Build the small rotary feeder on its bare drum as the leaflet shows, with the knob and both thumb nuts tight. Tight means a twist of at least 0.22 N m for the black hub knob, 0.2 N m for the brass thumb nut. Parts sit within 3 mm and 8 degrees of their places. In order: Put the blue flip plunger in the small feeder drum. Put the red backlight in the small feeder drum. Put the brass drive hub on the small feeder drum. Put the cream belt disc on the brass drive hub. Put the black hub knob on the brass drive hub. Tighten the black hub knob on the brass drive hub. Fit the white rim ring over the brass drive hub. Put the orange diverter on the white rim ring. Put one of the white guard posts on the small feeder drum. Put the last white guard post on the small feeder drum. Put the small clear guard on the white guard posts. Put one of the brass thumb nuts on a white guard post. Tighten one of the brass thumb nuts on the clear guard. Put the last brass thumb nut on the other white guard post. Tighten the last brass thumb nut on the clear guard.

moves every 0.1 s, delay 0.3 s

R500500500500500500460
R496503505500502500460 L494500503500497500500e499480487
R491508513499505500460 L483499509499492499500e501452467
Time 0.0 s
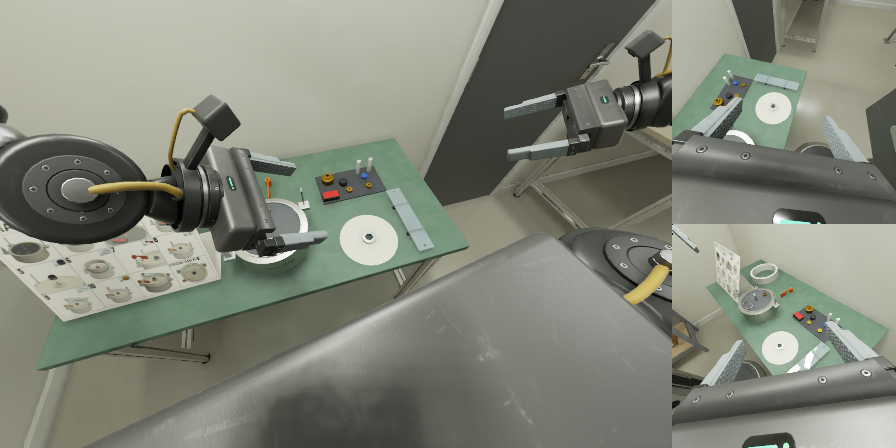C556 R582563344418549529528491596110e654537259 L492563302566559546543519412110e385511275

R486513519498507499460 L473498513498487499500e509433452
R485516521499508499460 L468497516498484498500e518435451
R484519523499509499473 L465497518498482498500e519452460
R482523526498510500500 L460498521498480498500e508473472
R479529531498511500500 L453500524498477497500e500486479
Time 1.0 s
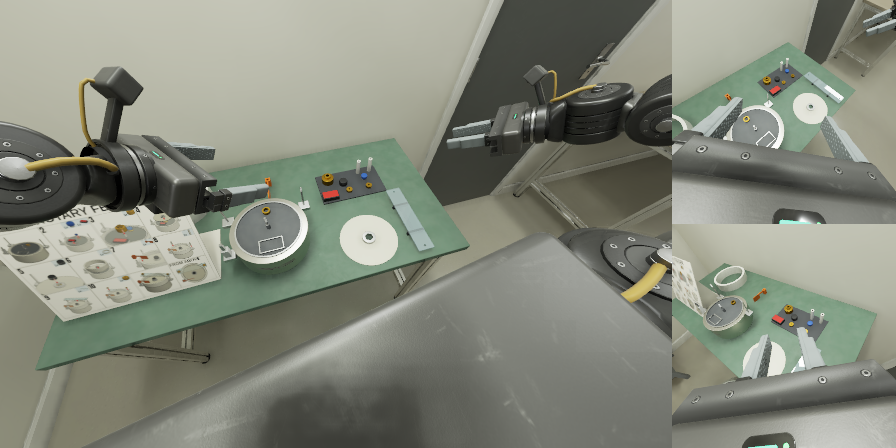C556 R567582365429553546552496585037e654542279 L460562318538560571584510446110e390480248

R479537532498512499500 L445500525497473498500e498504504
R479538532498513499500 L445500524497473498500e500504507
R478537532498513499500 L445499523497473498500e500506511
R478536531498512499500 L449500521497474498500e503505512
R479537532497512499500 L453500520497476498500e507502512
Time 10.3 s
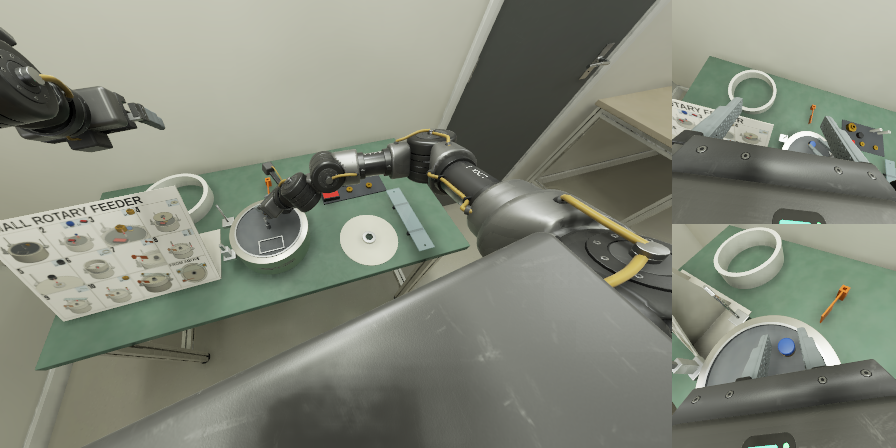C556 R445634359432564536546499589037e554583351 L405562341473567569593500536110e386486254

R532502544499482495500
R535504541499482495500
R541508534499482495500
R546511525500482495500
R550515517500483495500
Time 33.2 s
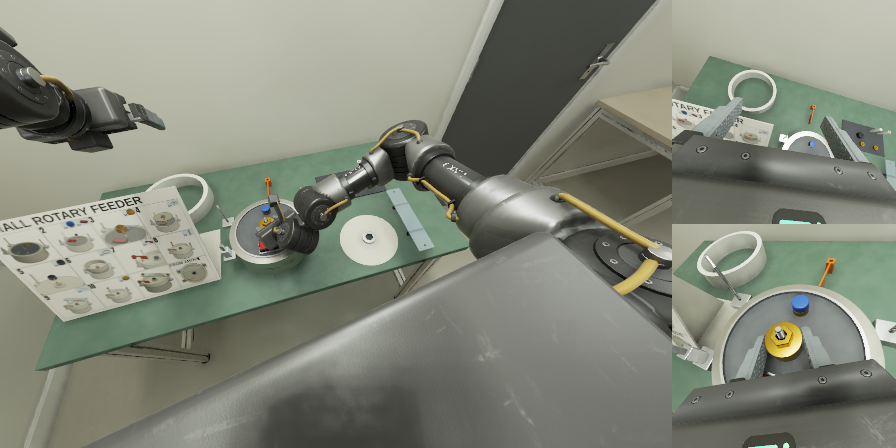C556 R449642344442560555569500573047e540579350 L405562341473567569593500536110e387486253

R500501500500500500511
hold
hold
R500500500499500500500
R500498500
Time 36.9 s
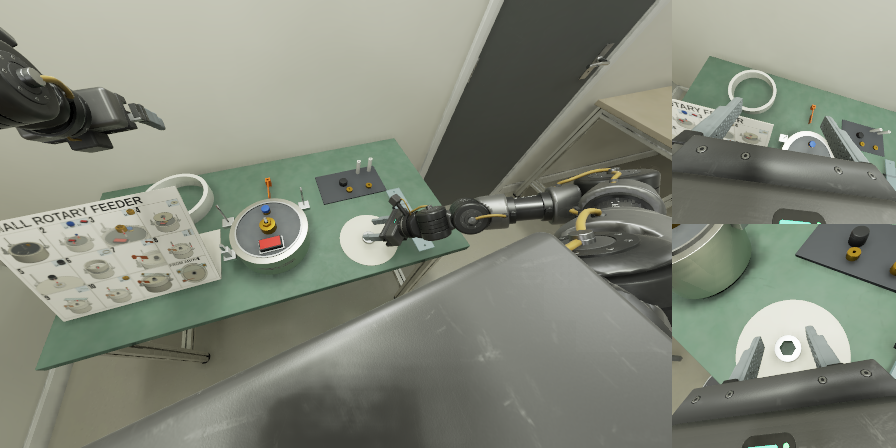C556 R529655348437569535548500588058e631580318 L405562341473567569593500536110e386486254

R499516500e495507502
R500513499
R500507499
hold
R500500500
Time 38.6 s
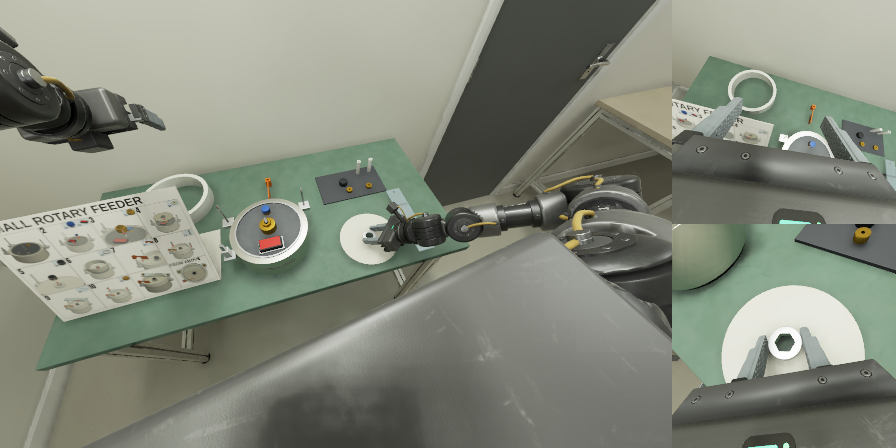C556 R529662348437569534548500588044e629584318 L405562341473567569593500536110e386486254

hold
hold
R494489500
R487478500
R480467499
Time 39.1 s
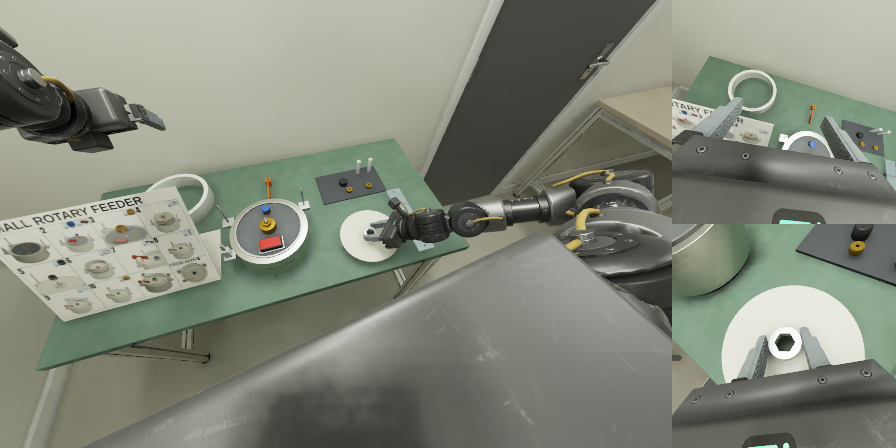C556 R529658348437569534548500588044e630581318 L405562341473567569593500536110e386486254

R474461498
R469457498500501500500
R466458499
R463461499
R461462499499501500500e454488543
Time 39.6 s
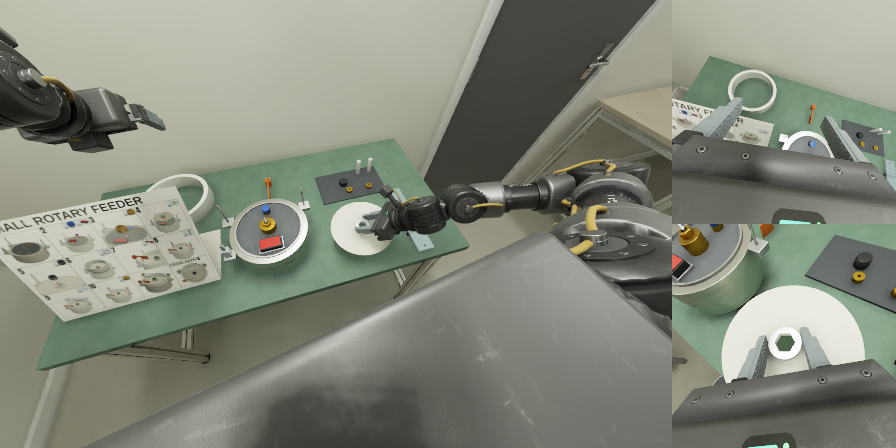C556 R520643347437569535548500588044e628579323 L405562341473567569593500536110e386486254

R459465498e444481546
R457468499500501500500e437477543
R454472498e431474539
R452477498500501500500
R449484498
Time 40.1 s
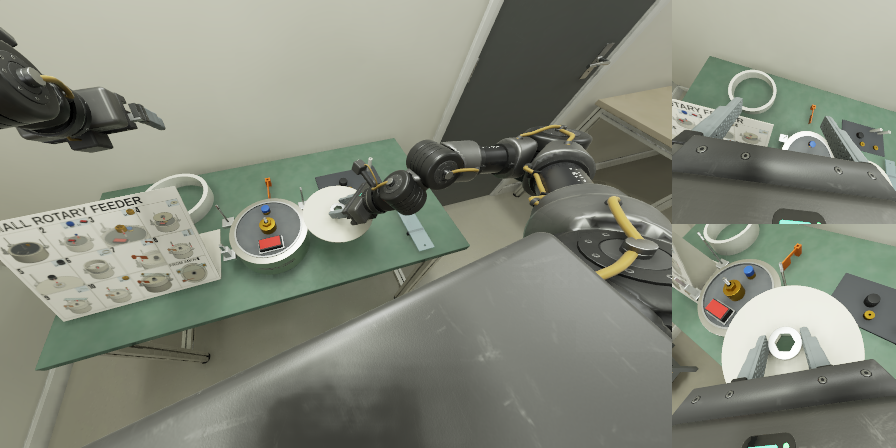C556 R500623346437569535549501587044e607574341 L405562341473567569593500536110e386486254

R447490498500502499500
R447496497
R449500497
R456508497500501501500
R464515498500501501500
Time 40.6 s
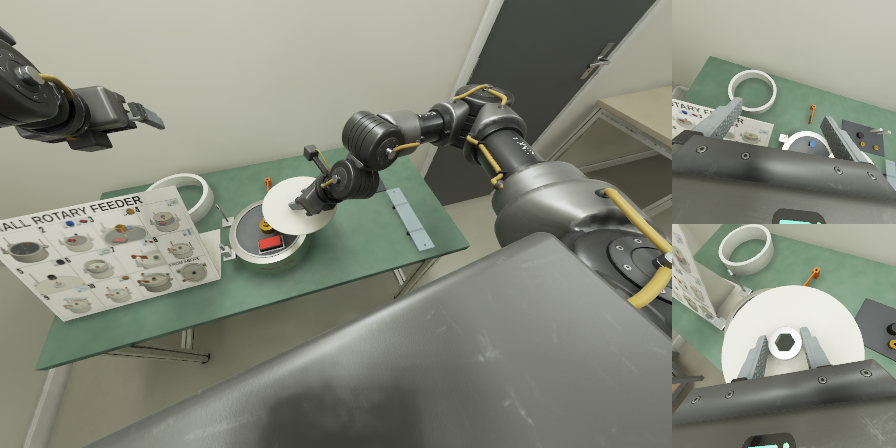C556 R473614345438569537551500586044e571563356 L405561341473567569593500536110e386486253

R472521498e477519493
R477525499e485521493
R483525499
R489524499500501500500
R495521499
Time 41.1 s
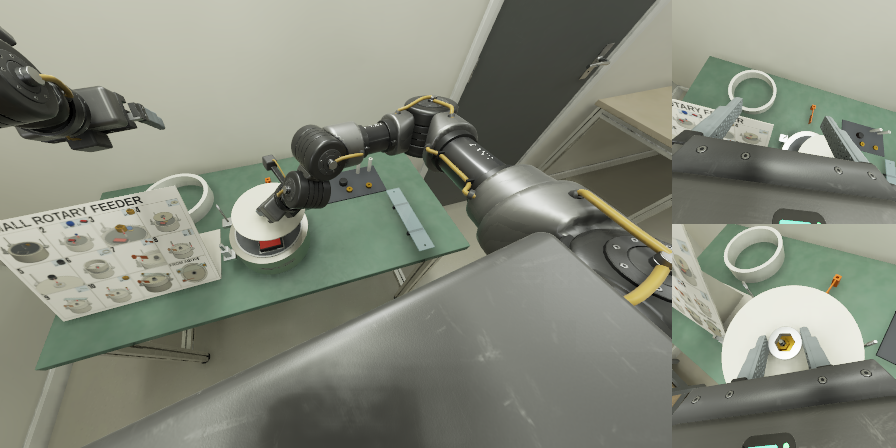C556 R453621344439569538553500585044e548567355 L405562341473567569593500536110e386486253

R499518500
R501510500
hold
hold
hold
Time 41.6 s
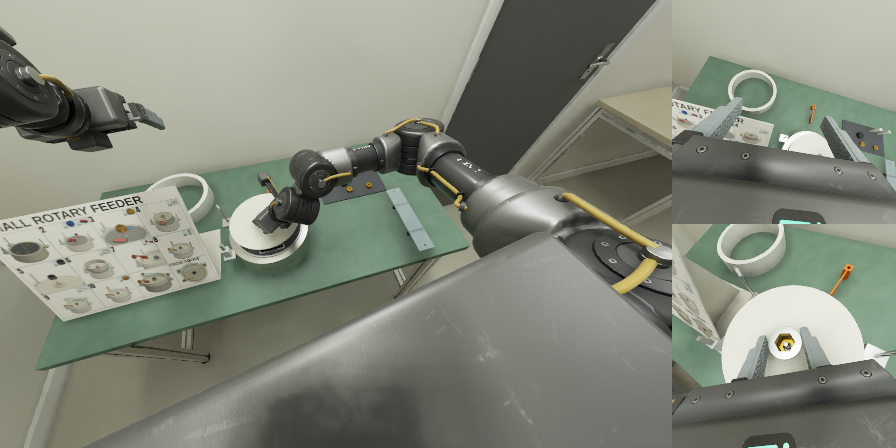C556 R448632344439569538553500585044e545577352 L405561341473567569593500536110e387486254

R501502499500499500500
R501504499
R501504500
R500502501
R499500499
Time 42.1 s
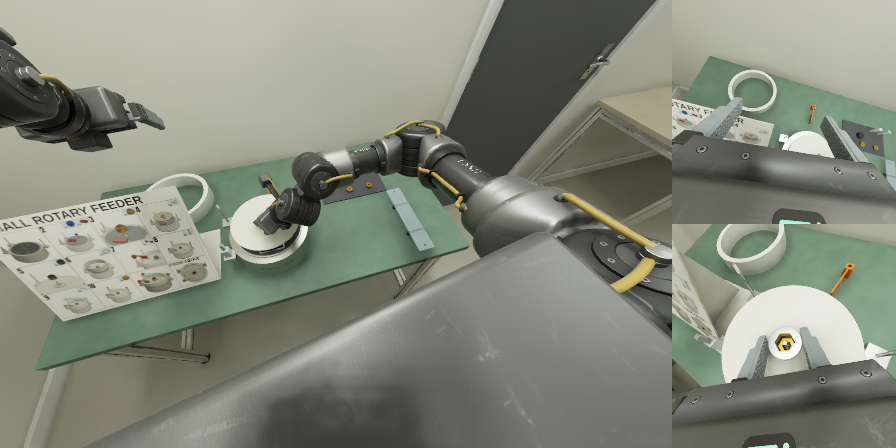C556 R449633344439570538553500585044e546578352 L405562341473567569593500536110e387486254

R500500498501500500500
R501500499
R502500501
R500500501
R498500500
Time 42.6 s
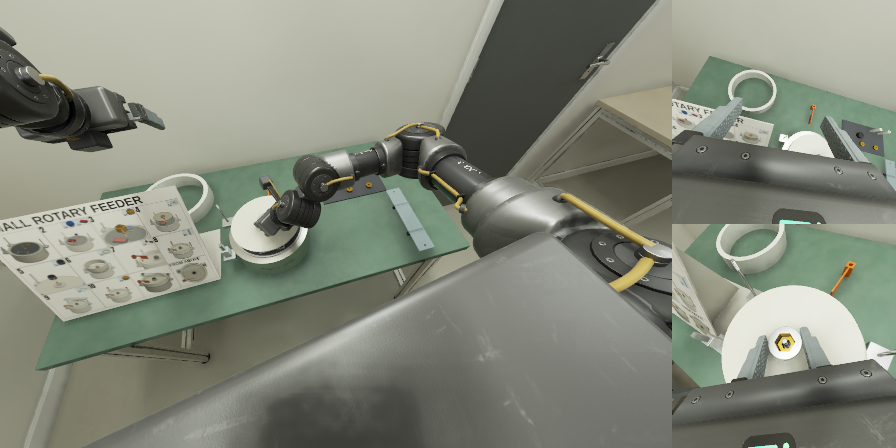C556 R449634344439569538553500585044e547579352 L405562341473567569593500536110e387486254

R499501499
R500503499
R501506500
R501506500
hold
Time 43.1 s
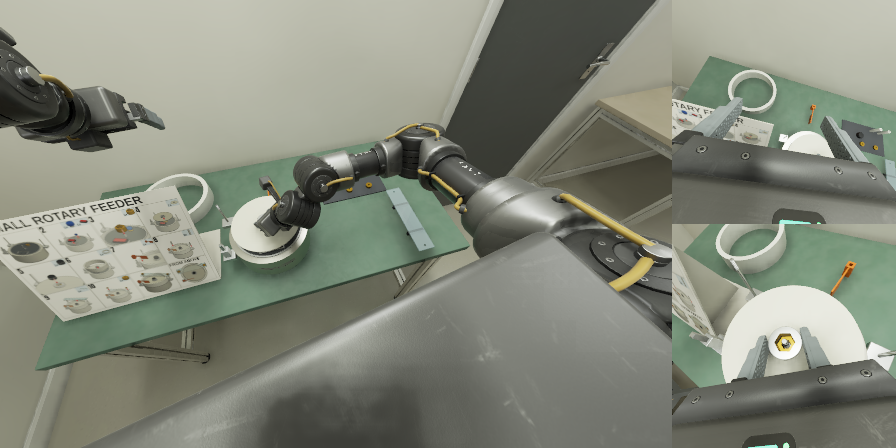C556 R448634344439569538553500585044e547579351 L405561341473567569593500536110e386486254

R500501499
hold
hold
R500502499500500500513
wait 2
R500501500
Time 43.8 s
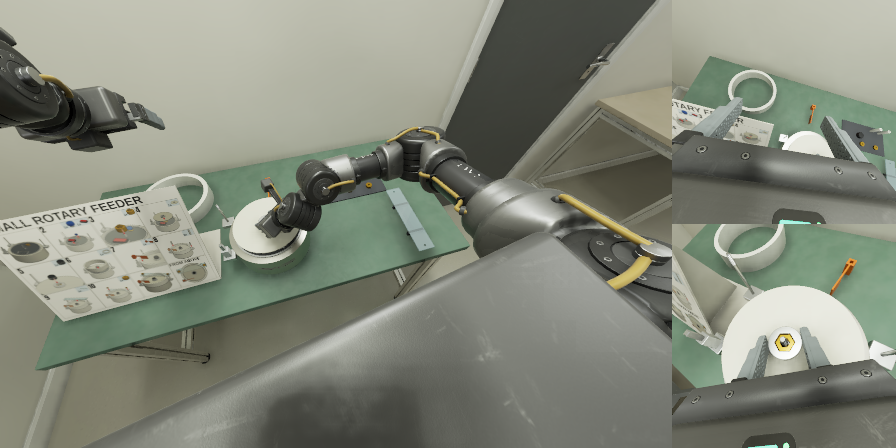C556 R449636344439569538553500585044e548581351 L405561341473567569593500536110e386486254

hold
hold
R501493500
R502482501
R508470505500501500500
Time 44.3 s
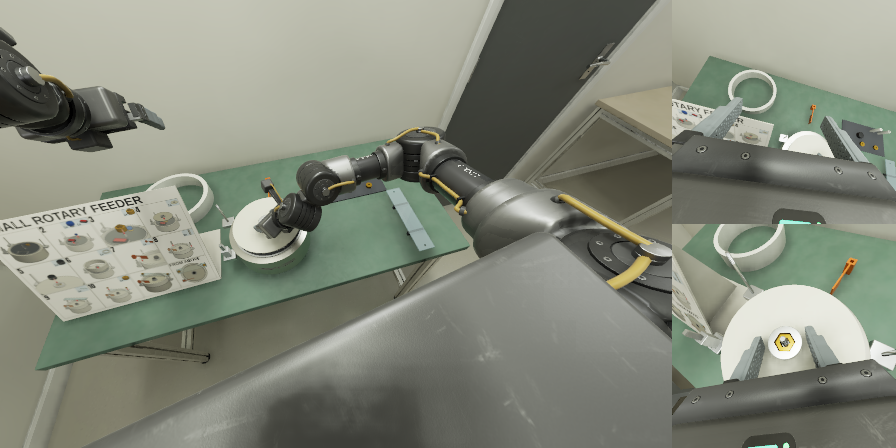C556 R449637344439569538553500585057e548581351 L405562341473567569593500536110e387486254

R518462511500502500500
R528459516500503500500
R534461519499504500500
R538466522499505499500
R542475525500506499500e538473505
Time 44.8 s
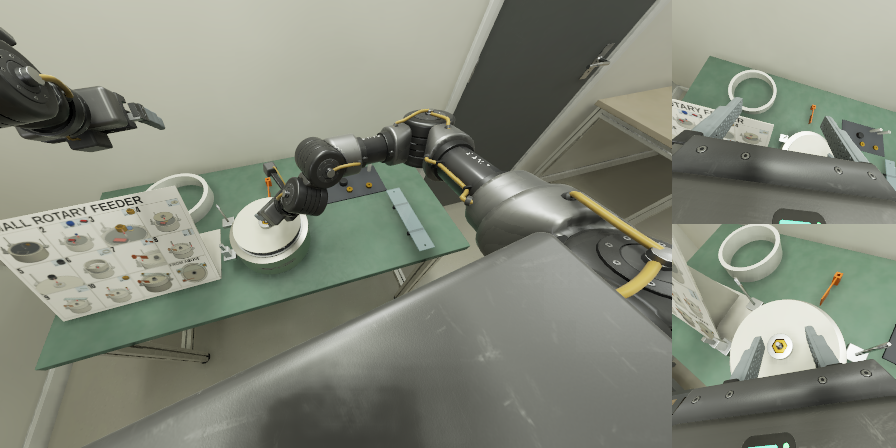C556 R454623347439569539554500584057e549573354 L405562341473567569593500536110e387486254

R546485527500506500500e548483499
R548493529500506500500
R550497530500506500500
R550499529500506500500
R550500528500506500500
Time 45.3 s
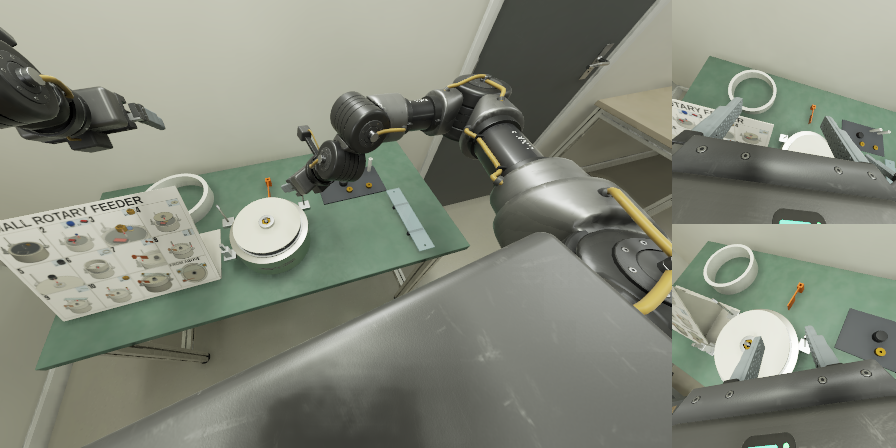C556 R475610360443569545562500579057e567559357 L405562341473567569593500536110e387486254

R549500528500506499500
R549500528500506499500
R548500528500506500500
R549500528500506500500e542496476
R549499528500506500500e538494476
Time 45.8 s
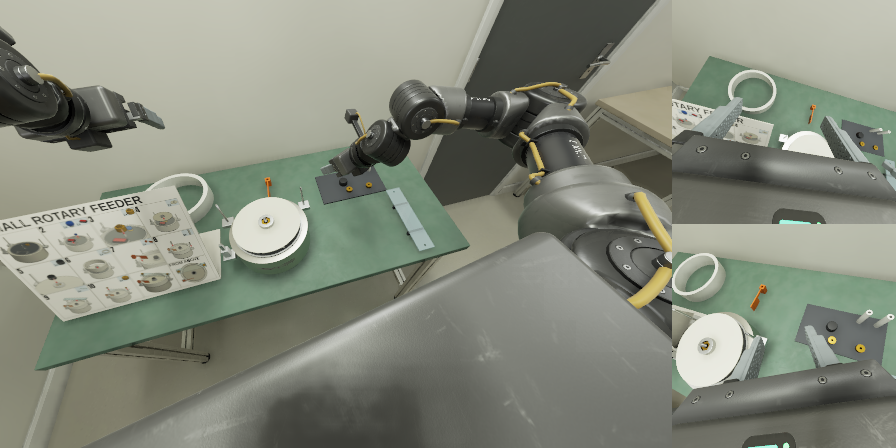C556 R498609373448569550569500572057e596559350 L405561341473567569593500536110e386486253

R549499529500506500500e535496476
R548500528500506500500e531497477
R547499527501506500500e527496478
R543500525500506500500e522495482
R536500520500505500500
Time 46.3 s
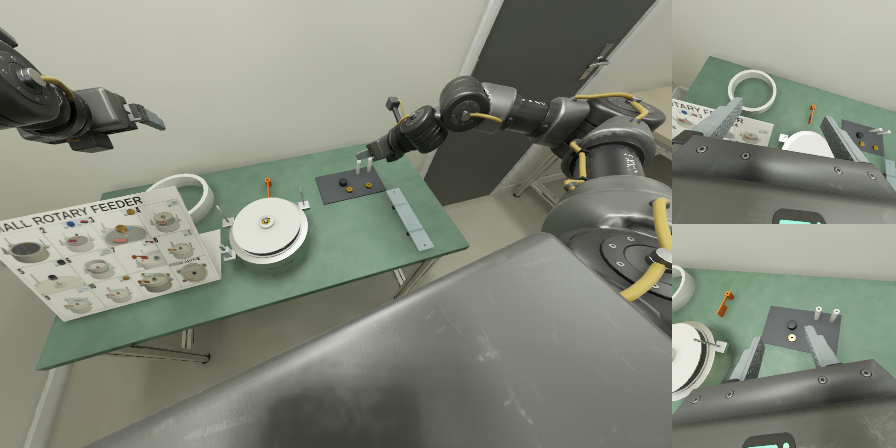C556 R527610390454569555577500564057e617559338 L405562341473567569593500536110e386486254

R526500515500503500500
R515500509500502500500
hold
hold
hold
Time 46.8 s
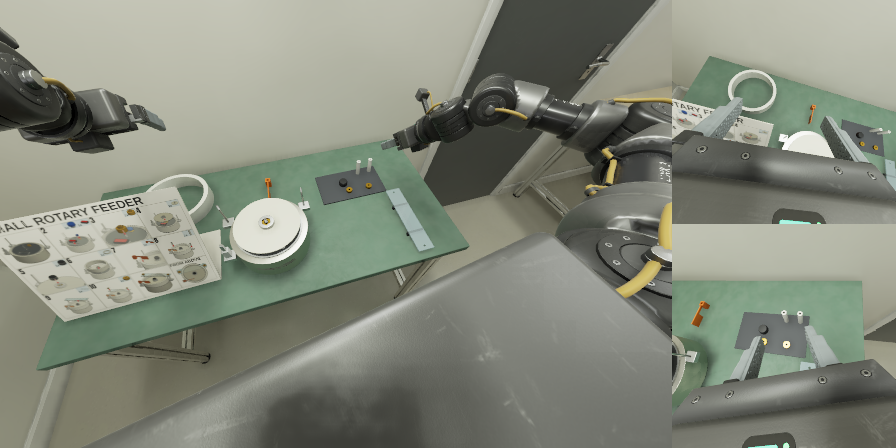C556 R545610401459569559582500557057e627557329 L405562341473567569593500536110e386487254

hold
hold
B500500506
B500500517
B500500530
L497500499 B500500541
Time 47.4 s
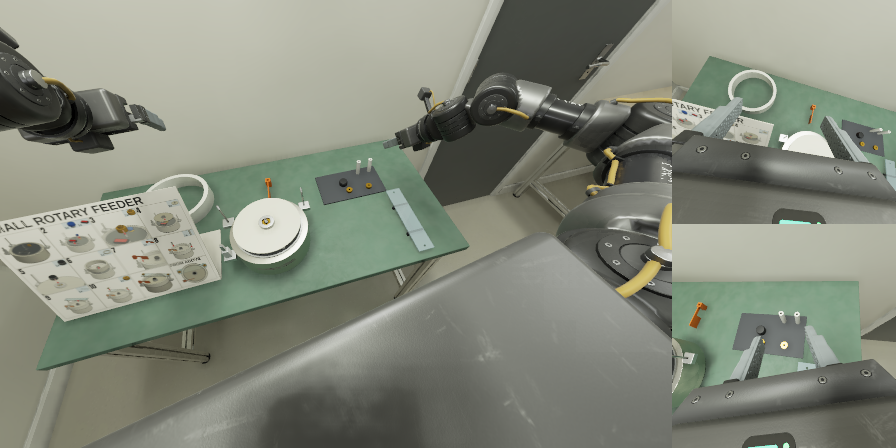C556 R546610402459569559583500556057e628557329 L405562341473567569593500536110e386486254

R497499500 B500500551
L498500498 B500500560
B500500567
L499500499 B500500572
R499500500 B500500576
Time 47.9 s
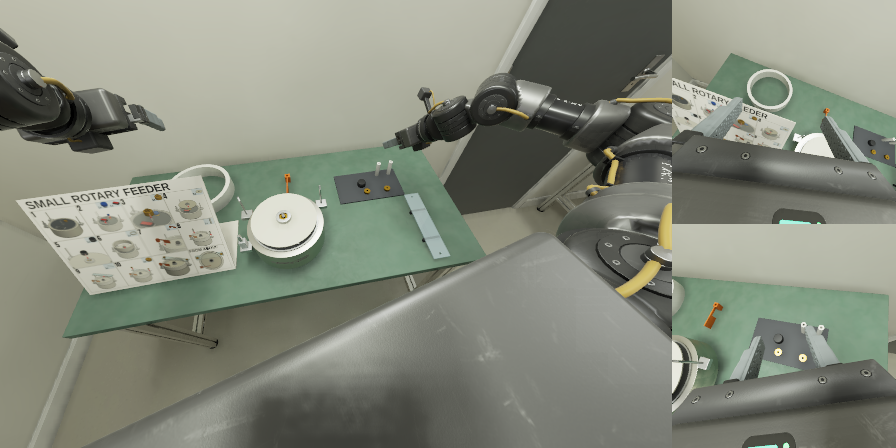C556 R546610402459569559583500557057e628557329 L404562341473567569593500536110e386486254

B500500579
L499500499 B500500578
R500499499 B500500577
B500500572
B500500566
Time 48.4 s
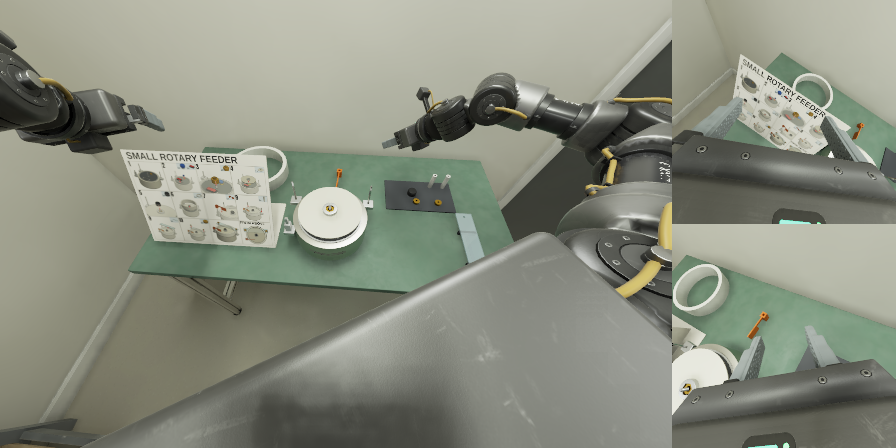C556 R545610402459569559583500557057e627557329 L404562341473567569593500536110e386487253

B500500560
B500500550
R502500500 L501500501 B500500540
B500500528
L502499500 B500500516
